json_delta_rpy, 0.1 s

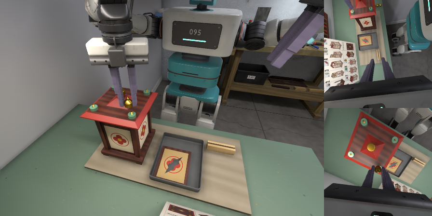R 548 -96 298, 0 -1 -100, -43 90 0, 25. L 374 258 409, 3 -31 -95, -99 -11 0, 28. Base. Camera 840 122 552, -73 -28 -62, -37 93 1

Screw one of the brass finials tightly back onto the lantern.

{"right": {"position": {"x": 0.8, "y": 2.5, "z": -1.4}, "rotation": {"roll": 0.1, "pitch": 0.2, "yaw": 1.6}, "grip": 0.15}}
